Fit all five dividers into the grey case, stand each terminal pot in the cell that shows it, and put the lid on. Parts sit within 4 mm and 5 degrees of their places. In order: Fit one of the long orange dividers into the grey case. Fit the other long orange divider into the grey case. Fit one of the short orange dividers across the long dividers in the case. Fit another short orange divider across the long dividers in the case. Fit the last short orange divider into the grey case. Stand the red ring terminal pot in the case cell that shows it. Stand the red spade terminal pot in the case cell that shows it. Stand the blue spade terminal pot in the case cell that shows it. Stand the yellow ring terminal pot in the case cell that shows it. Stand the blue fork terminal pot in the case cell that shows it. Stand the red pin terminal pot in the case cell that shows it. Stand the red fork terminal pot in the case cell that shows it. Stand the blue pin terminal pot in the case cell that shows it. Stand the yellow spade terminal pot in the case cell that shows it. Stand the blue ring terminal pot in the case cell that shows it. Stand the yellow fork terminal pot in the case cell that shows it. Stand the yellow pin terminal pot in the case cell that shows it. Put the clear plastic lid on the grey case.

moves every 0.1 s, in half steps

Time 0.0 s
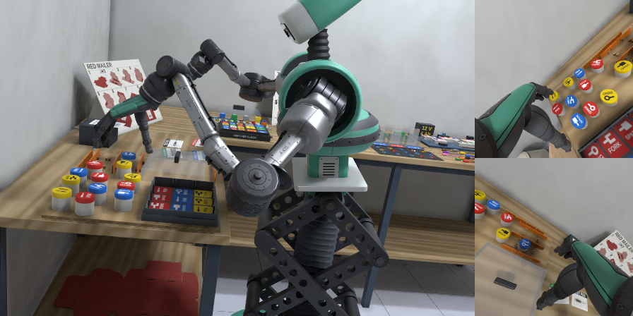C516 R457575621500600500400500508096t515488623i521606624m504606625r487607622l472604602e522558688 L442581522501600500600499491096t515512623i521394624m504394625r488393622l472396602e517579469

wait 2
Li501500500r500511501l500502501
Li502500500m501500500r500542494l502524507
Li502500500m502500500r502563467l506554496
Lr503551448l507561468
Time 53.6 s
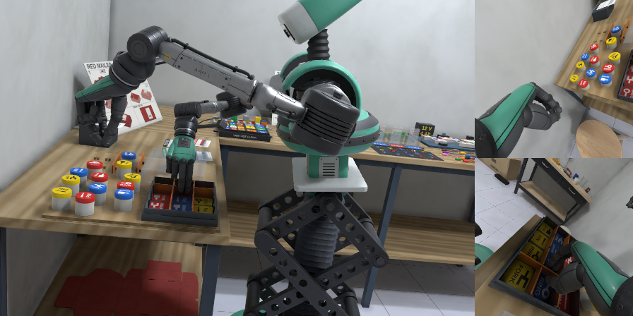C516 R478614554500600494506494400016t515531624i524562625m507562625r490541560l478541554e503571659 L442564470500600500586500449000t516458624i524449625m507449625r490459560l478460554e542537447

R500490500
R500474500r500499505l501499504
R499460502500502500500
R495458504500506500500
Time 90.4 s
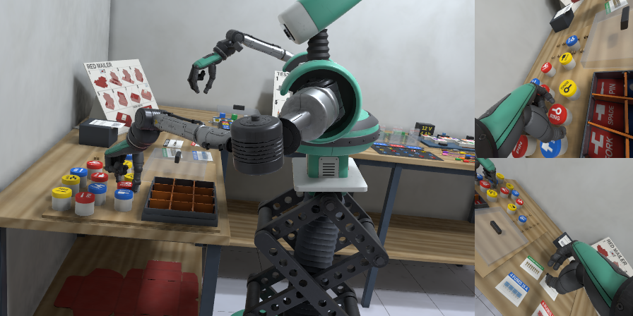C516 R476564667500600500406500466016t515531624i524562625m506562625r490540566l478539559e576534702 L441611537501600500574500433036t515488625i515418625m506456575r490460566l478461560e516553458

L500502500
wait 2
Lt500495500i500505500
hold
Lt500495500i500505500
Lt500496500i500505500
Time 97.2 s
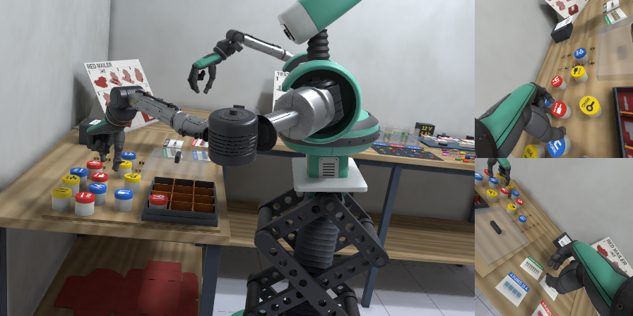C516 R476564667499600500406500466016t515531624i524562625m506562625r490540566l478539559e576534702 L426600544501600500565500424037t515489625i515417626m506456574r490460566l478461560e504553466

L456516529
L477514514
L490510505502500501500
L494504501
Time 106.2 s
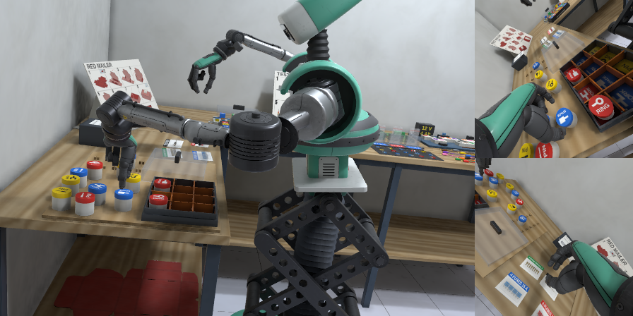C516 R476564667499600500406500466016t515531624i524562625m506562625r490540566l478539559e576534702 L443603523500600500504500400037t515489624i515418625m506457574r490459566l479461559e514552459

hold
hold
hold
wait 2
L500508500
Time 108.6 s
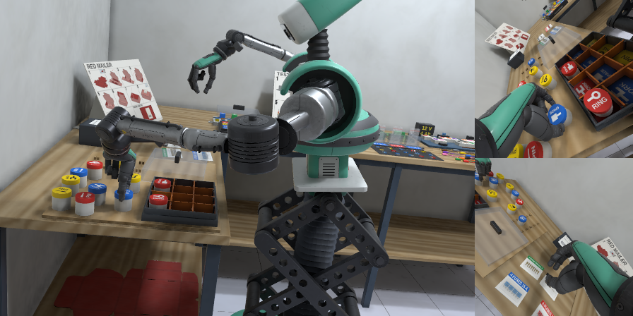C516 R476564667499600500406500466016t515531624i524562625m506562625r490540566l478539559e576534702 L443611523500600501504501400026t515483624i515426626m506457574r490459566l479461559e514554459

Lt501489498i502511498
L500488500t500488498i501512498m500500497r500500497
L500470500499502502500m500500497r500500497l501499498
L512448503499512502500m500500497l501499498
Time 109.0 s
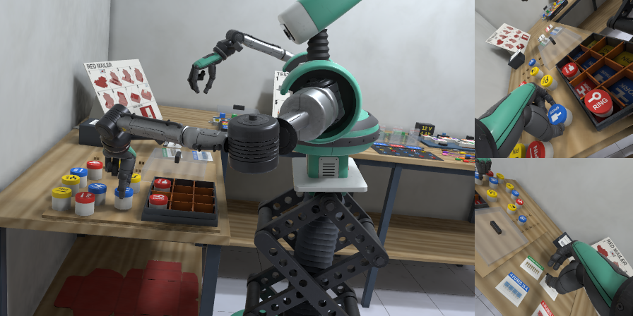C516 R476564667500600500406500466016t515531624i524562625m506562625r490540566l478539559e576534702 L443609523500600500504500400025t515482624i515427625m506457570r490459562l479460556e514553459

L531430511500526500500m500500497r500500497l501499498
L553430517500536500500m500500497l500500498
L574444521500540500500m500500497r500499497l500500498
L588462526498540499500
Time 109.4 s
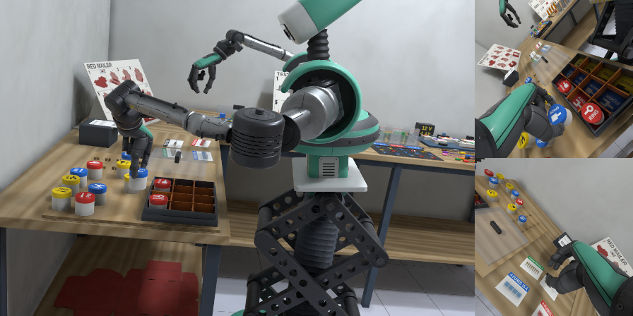C516 R476564667500600500406500466016t515531624i524562625m506562625r490540566l478539559e576534702 L453595526499600500481500402025t515482624i515427625m507457566r490459559l479460553e516550457

L596478528498540499500m500499497r500499498l500499498
L596494528499538497500e519490489
L588508526501536498500e515492491
L568516520501530498500m500499499r500499499l500499499
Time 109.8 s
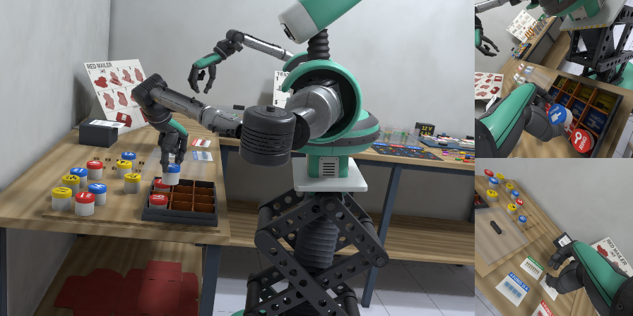C516 R476564667499600500406500466016t515531624i524562625m506562625r490540566l478539559e576534702 L472593531499600500455500411025t515482624i515427625m507456563r490458557l478459551e520548455

L542522513499522497500
L520518506498512499500
L508512503500506500500
L503506502
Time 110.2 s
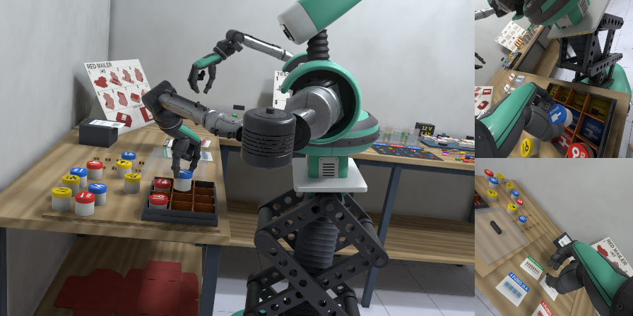C516 R476564667500600500406500466016t515531624i524562625m506562625r490540566l478539559e576534702 L478597533499600500446499416026t515482624i515427625m506455563r490457556l478458551e520549455

hold
hold
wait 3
L502508501
L503518502
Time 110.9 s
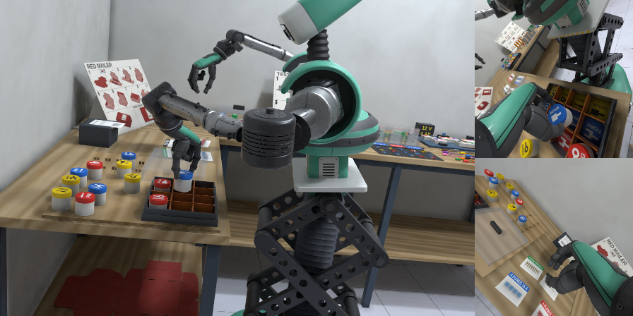C516 R476564667499600500406500466016t515531624i524562625m506562625r490540566l478539559e576534702 L478598533499600500445500416026t515482624i515427625m506455563r490457556l478458551e520549455

L503530502
L502538501
L500540500
L500538500
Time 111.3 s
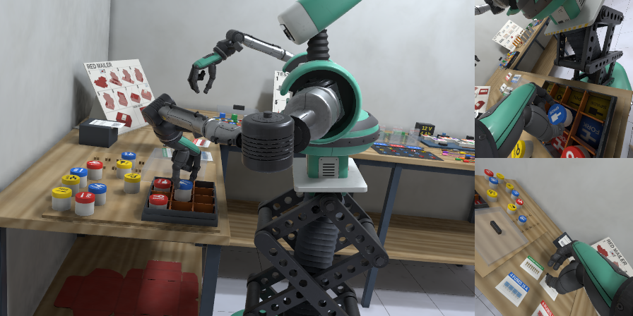C516 R476564667500600500406500466016t515531624i524562625m506562625r490540566l478539559e576534702 L479605533500600500445500416026t515482624i515427625m506455563r490457556l478458551e520551455

L500528500
L500520500
L500510500
hold
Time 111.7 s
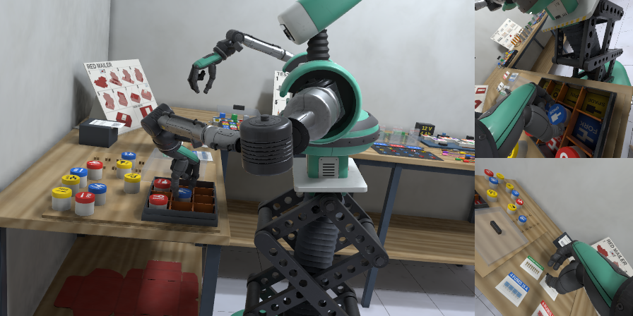C516 R476564667499600500406500466016t515531624i524562625m506562625r490540566l478539559e576534702 L479610533500600500445500416026t515482624i515427625m506455563r490457556l478458551e520552455

hold
Lt501491499i501509499
Lt500497500i500503500
Lt500501500i500499500
Lt500501500i500499500
Lt500502500i500498500
Lt500502500i500498500
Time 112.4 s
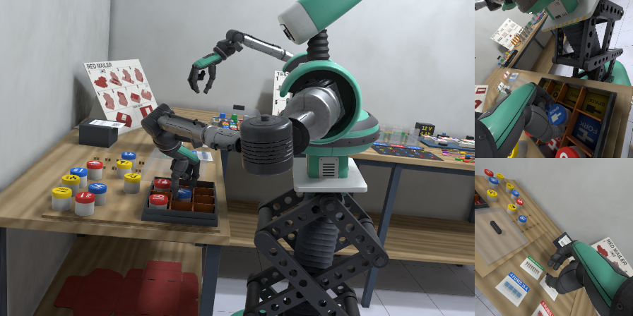C516 R476564667500600500406500466016t515531624i524562625m506562625r490540566l478539559e576534702 L479610533499600500445500416030t515484624i515425626m506455563r490457556l478458551e520552455

Lt500506500i500494500m500501502r500501501l500501501
Lt500505500i500493500m500501505r500501504
Lt500503500i500495500m500502507l500501504
Lm500501507r500501507l501503505
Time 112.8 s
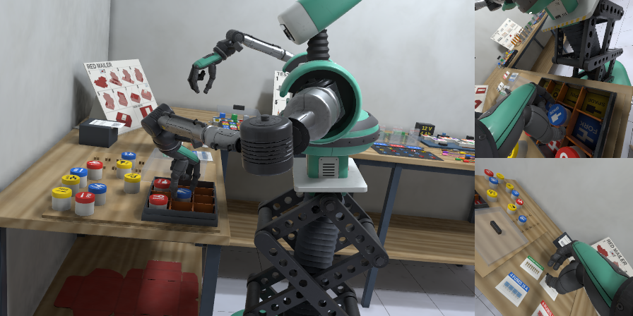C516 R476564667499600500406500466016t515531624i524562625m506562625r490540566l478539559e576534702 L479610533499600500445500416036t515489624i515418626m506457569r490459560l478459553e520552455

L500496500m500500506l501502506
L500484500r500501505
L500468500m500500503l500500503
L496460502
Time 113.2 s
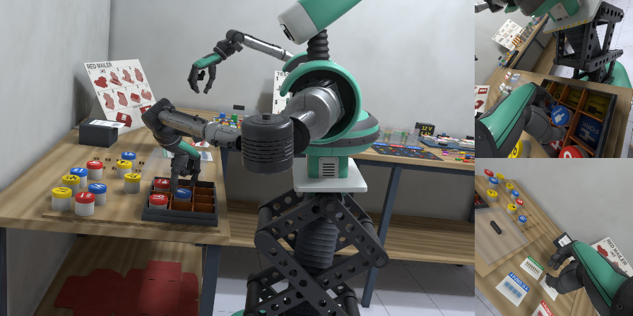C516 R476564667500600500406500466016t515531624i524562625m506562625r490540566l478539559e576534702 L479606533499600500445500416037t515489624i515418626m506457574r490460566l478461559e520552455

L488462507
L464472519501502498500
L439480532
L421488542e429512552
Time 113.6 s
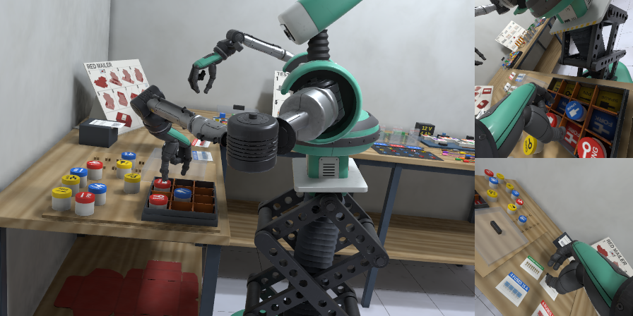C516 R476564667499600500406500466016t515531624i524562625m506562625r490540566l478539559e576534702 L470600538500600501445501417037t515489624i515418626m506457574r490460566l478461559e513553459

L413494546500502500500e425508561
L410500547
L413504546500502500500
L420506544
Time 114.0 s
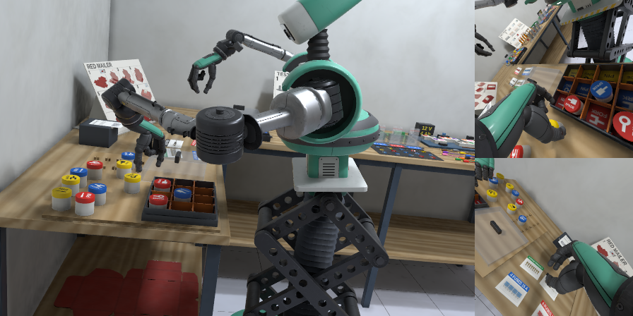C516 R476564667499600500406500466016t515531624i524562625m506562625r490540566l478539559e576534702 L451600548501600500443501418037t515489624i515418626m506457574r490460566l478461559e498555474

L431510537501502503500
L453512525501502503500
L472512513
L487510506
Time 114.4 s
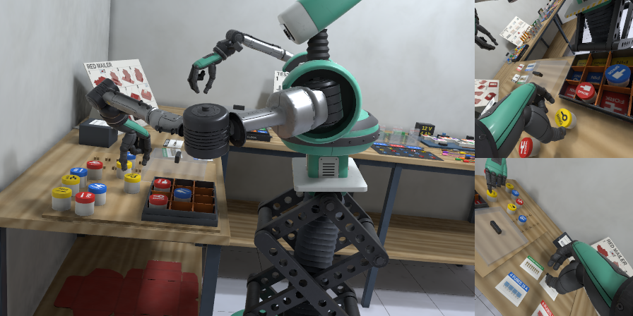C516 R476564667499600500406500466016t515531624i524562625m506562625r490540566l478539559e576534702 L442602553500600500443500418037t515489624i515418626m506457574r490460566l478461559e491556484

L493506503
hold
hold
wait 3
L500508500
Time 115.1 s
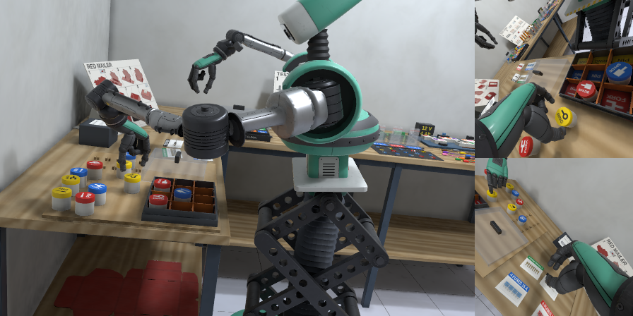C516 R476564667499600500406500466016t515531624i524562625m506562625r490540566l478539559e576534702 L442603553500600500443500418037t515489624i515418626m506457574r490460566l478461559e491557485

L501518498
L501528498
L498530499e501504503
L500526500
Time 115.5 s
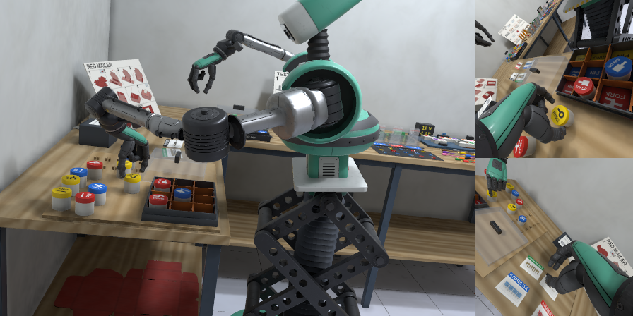C516 R476564667499600500406500466016t515531624i524562625m506562625r490540566l478539559e576534702 L442608553500600500443500418037t515489624i515418626m506457574r490460566l478461559e491558485

L500518500
hold
hold
L500500500
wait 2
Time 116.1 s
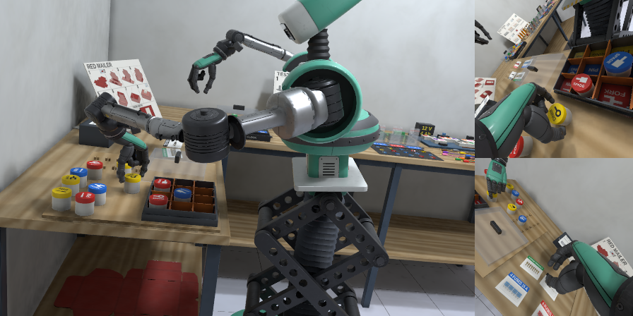C516 R476564667499600500406500466016t515531624i524562625m506562625r490540566l478539559e576534702 L442611553500600500443500418037t515489624i515418626m506457574r490460566l478461559e491559485

hold
Lt500495500i500504500
hold
Lt500495500i500505500
Lt500496500i500505500
Lt500496500i500506500
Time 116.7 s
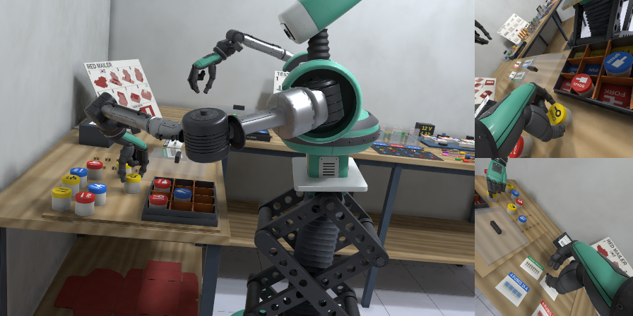C516 R476564667499600500406500466016t515531624i524562625m506562625r490540566l478539559e576534702 L442611553500600500442500418028t515483624i515423626m506457574r490460566l478461559e491559485

Lt500496500i500506500
Lt500501500i500502500
Lt500496499i501506499m500500499r500500499
Lt501491499i502510498m500500497r500500497l501499498
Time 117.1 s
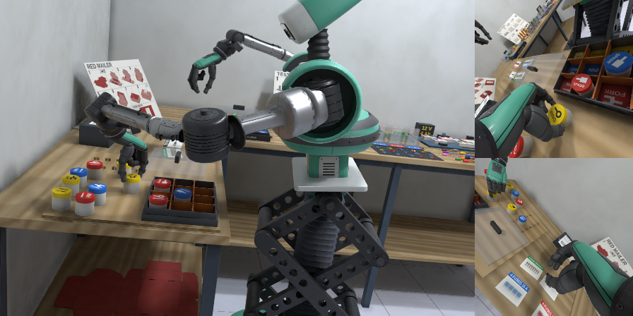C516 R476564667499600500406500466016t515531624i524562625m506562625r490540566l478539559e576534702 L442611553500600500442500418026t515483624i515427626m507457574r490460565l478461559e491559485

Lt501487498i501511497
L500488500i501510498m500500497r500500497l501499497
L500472500t501487498i501511498m500500497r500500497
L513450499m500500497l500500498
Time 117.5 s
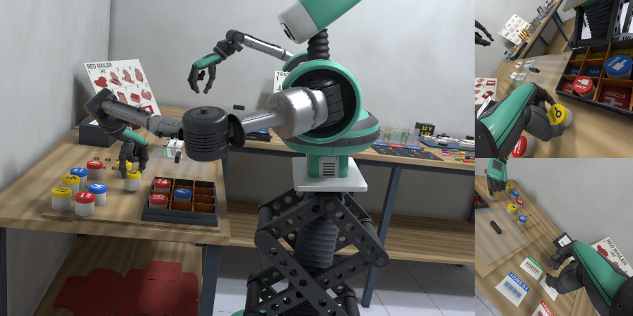C516 R476564667500600500406500466016t515531624i524562625m506562625r490540566l478539559e576534702 L442607553500600500443500418025t515481624i515427625m507457570r490460561l479460556e491558485

L535432497i501512498m500500497r500500497l500500498
L561428494
L585440490m500500497r500500497l500499498e534478443
L599460490e542482439
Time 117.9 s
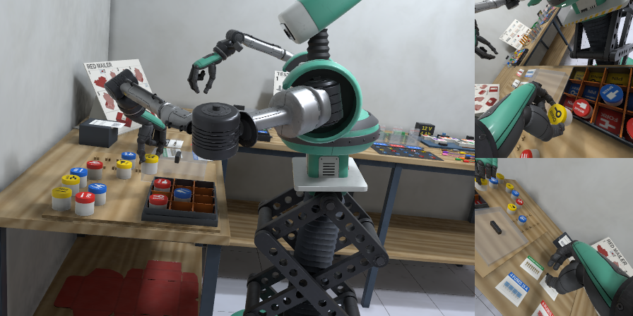C516 R476564667500600500406500466016t515531624i524562625m506562625r490540566l478539559e576534702 L456594551499600500443500418025t515481624i515427625m507457566r491460559l479459554e496554476

L606474490498500499500m500500497r499499498l500499498e548486440
L608486491e552492445
L608494491e554492449
L605508492m500499499r500499499l500499498e552494455
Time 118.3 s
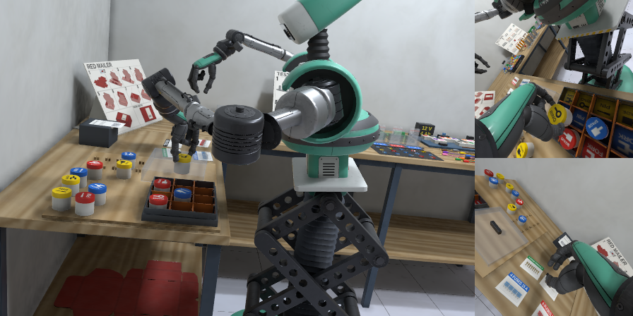C516 R476564667500600500406500466016t515531624i524562625m506562625r490540566l478539559e576534702 L478592549499600500443499418025t515481624i515427625m507457564r490459557l478459552e506551464

L595518492e551496461
L573522494e541500474
L543522496m500499499r500498499e524500485
L520518499
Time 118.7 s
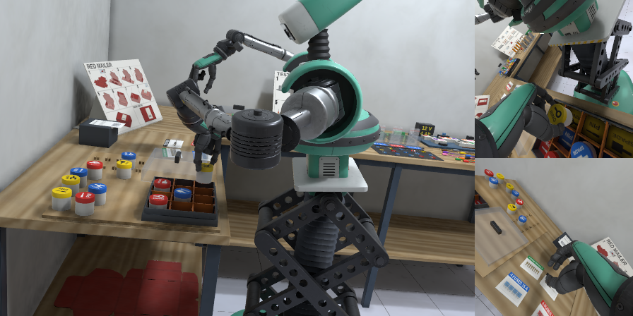C516 R476564667499600500406500466016t515531624i524562625m506562625r490540566l478539559e576534702 L491596548500600500443500418025t515481624i515427625m507455563r490457556l478458550e515551458

L507512500
L503504499
L503502499
hold
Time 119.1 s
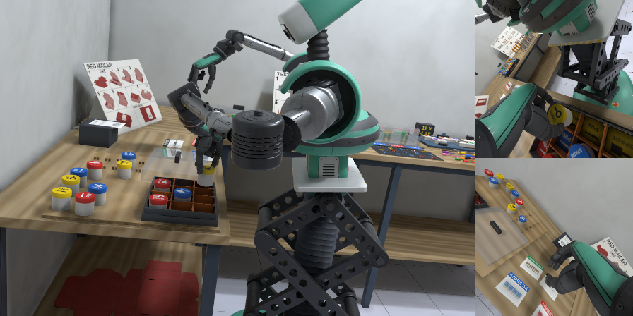C516 R476564667499600500406500466016t515531624i524562625m506562625r490540566l478539559e576534702 L492597548500600500443500418025t515481624i515427625m507455563r490457556l478458550e516551458

hold
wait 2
L502508501
L502518501
L502530501
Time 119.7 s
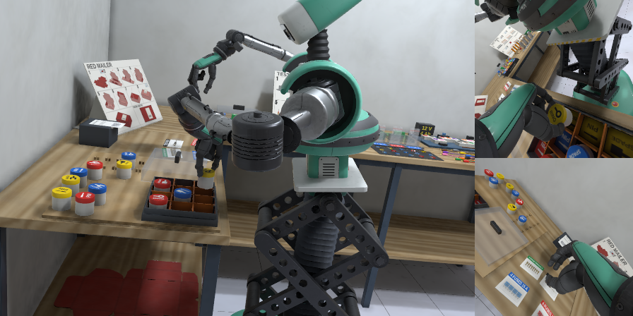C516 R476564667499600500406500466016t515531624i524562625m506562625r490540566l478539559e576534702 L492600548500600500443500418025t515481624i515427625m507455563r490457556l478458550e516552458

L502538501
L500540500
L500536500
L500528500
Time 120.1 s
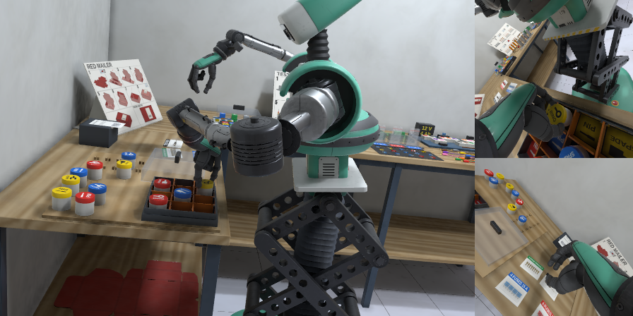C516 R476564667500600500406500466016t515531624i524562625m506562625r490540566l478539559e576534702 L492608549500600500443500418025t515481624i515427625m507455563r490457556l478458550e516554458

L500520500
hold
L500502500
hold
hold
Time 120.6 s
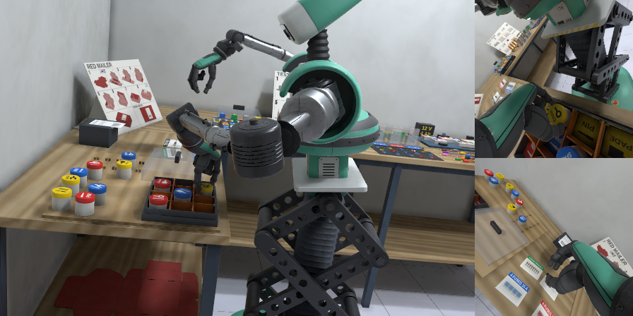C516 R476564667499600500406500466016t515531624i524562625m506562625r490540566l478539559e576534702 L492610549500600500443500418026t515481624i515427625m507455563r490457556l478458550e516555458

Lt500494499i501506499
Lt501500500i500501500
Lt500501500i500499500
Lt500501500i500498500
Lt500502500i500498500
Lt500503500i500497500
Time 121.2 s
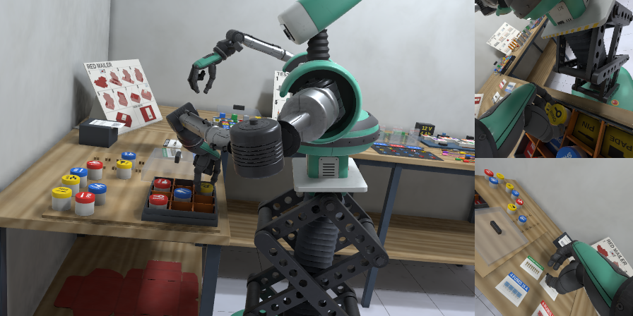C516 R476564667499600500406500466016t515531624i524562625m506562625r490540566l478539559e576534702 L492610549500600500443500418029t515484624i515424625m507455563r490457556l478458550e516555458

Lt500506500i500493500m500501504r500502504l500502503
Lt499504500m500501506l500501503
Lm500500506r500502507l501502505
Lt500501500m500500506r500500504l500501503
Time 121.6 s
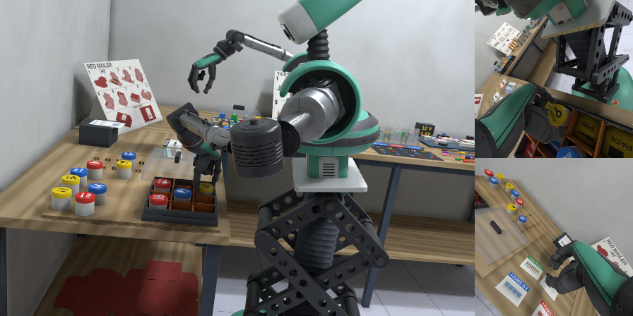C516 R476564667499600500406500466016t515531624i524562625m506562625r490540566l478539559e576534702 L492610549500600500443500418037t515488624i515418625m507456569r490459561l478460555e516555458

L500490500m500500505r500500504l501502503
L500474500m500501504r500500502l501501503
L497460498r500500502
L489458495m500500501r500500502
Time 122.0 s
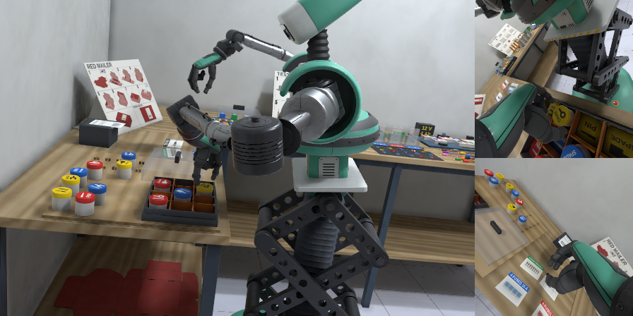C516 R476564667499600500406500466016t515531624i524562625m506562625r490540566l478539559e576534702 L492604548500600500443500418037t515489624i515418625m507457573r490459564l479461558e516554458

L467466488l500500502
L436476478r500501501
L411484472e472494518
L400488467
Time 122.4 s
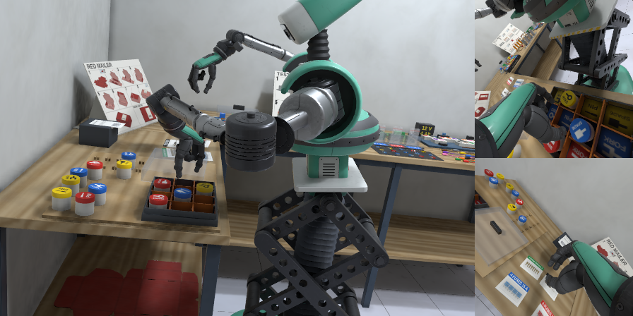C516 R476564667499600500406500466016t515531624i524562625m506562625r490540566l478539559e576534702 L477599544500600500443500418037t515489624i515418625m507456574r490460566l479461560e513553460

L398492466
L398496466
L397498465
L397502465
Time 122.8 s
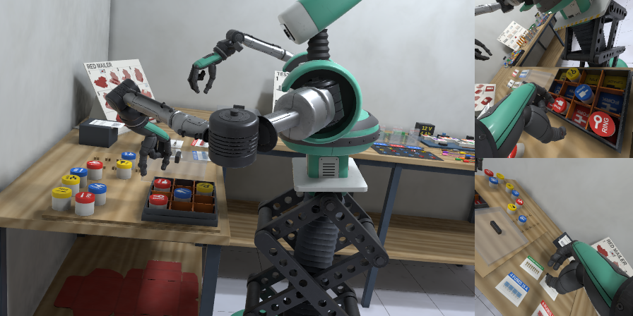C516 R476564667499600500406500466016t515531624i524562625m506562625r490540566l478539559e576534702 L456599536501600500443501418037t515489624i515418625m507456574r490460566l479461560e505554466

L397504467e453496548
L397506467e451494554
L402508468e448494562
L410514471e450492567
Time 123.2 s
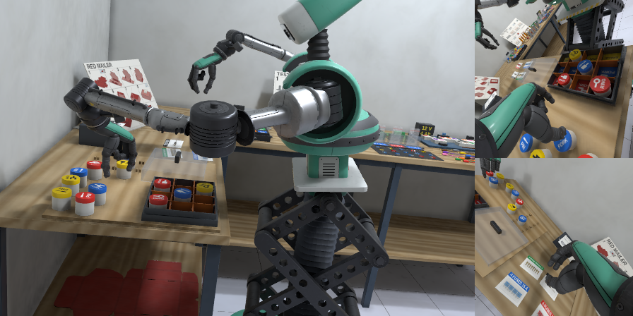C516 R476564667499600500406500466016t515531624i524562625m506562625r490540566l478539559e576534702 L435600530501600500443501418037t515489624i515418625m507456574r490460566l479461560e494553478

L429514478e460494562
L455516485499500502500e474498545
L477514492
L489508495
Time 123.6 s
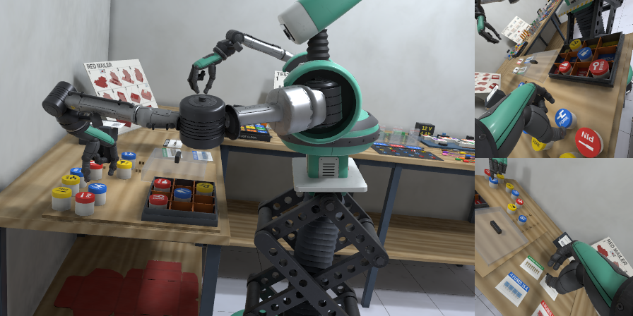C516 R476564667500600500406500466016t515531624i524562625m506562625r490540566l478539559e576534702 L426603527501600500443500418037t515489624i515418625m507456574r490460566l479461560e488553488

L495502497
hold
L500500500
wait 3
L500508500
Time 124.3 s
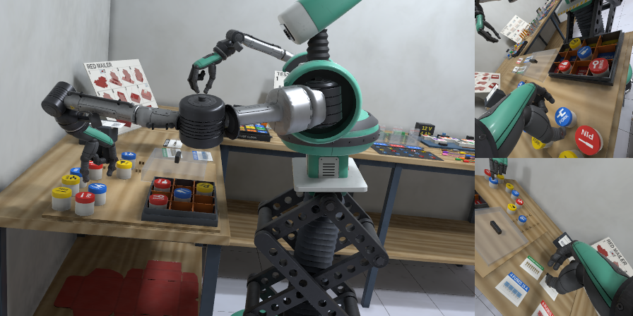C516 R476564667500600500406500466016t515531624i524562625m506562625r490540566l478539559e576534702 L425603527500600500443500418037t515489624i515418625m507456574r490460566l479461560e488552489

L500518500
L500526500
L498530499
L500526500
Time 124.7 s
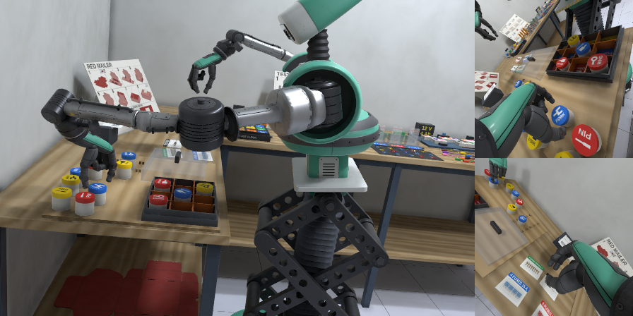C516 R476564667499600500406500466016t515531624i524562625m506562625r490540566l478539559e576534702 L425608526500600500443500418037t515489624i515418625m507456574r490460566l479461560e488554490

L500518500
L500508500
hold
L502500501
hold
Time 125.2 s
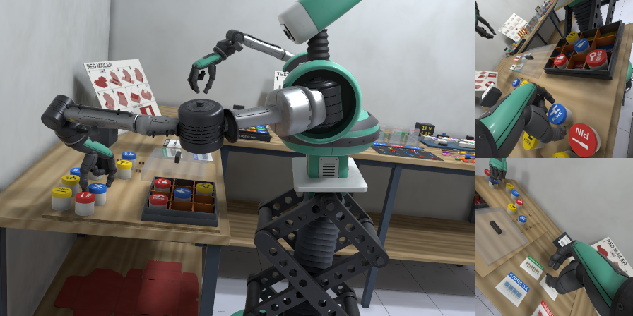C516 R476564667499600500406500466016t515531624i524562625m506562625r490540566l478539559e576534702 L425611527500600500443500418037t515489624i515418625m507456574r490460566l479461560e488555490

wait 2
Lt500495500i500505500
hold
Li500505500
Lt500496500i500505500
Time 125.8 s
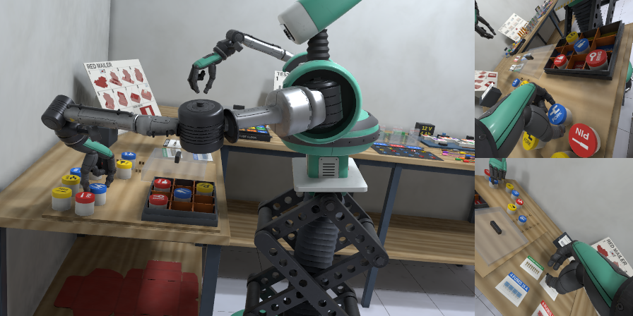C516 R476564667500600500406500466016t515531624i524562625m506562625r490540566l478539559e576534702 L425610527500600500443500418030t515484624i515423625m507456574r490460566l479461560e488555490

Lt500496500i500505500
Lt500496500i500505500
Lt499500500i501501500
Lt500496499i501505499l500500499
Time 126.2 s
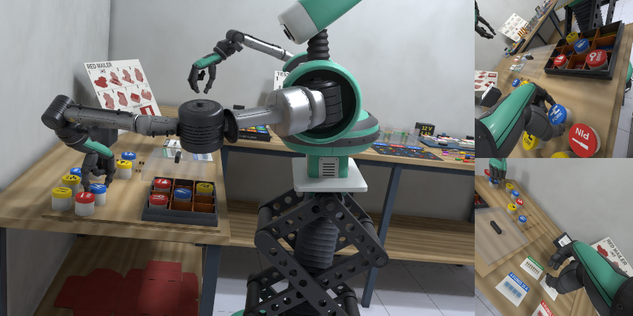C516 R476564667499600500406500466016t515531624i524562625m506562625r490540566l478539559e576534702 L425610527500600500443500418027t515483625i515426626m507456574r490460566l479461560e488555490

Lt500491498i501510498m500500497r500500497l500500498
Lt501488498i501512498l501500497
L500490500i501511498m500500497r500500497
L500470500t501488499i501511498m500500497r500500497l501499497
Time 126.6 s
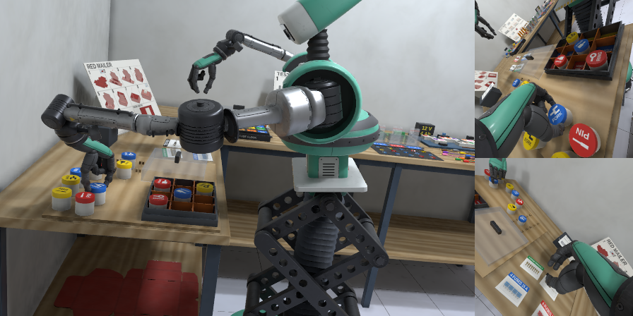C516 R476564667500600500406500466016t515531624i524562625m506562625r490540566l478539559e576534702 L425609527500600500443500418025t515482624i515427625m507456571r490460563l479461557e488555490

L516450498m500500497r500500497
L543434492m500500497r500500497l500500498
L572436487m500500497r500500497l500500498e551482414
L593450484
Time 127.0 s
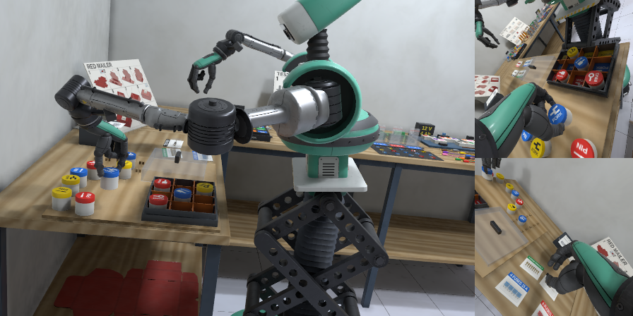C516 R476564667500600500406500466016t515531624i524562625m506562625r490540566l478539559e576534702 L436597525500600500443499418025t515481625i515427625m507456567r490460559l479461554e493552479

L607466485m500500497r500499498l500499498
L611480486
L611488486
L611494486500502500500m500499498r499499499l500499499
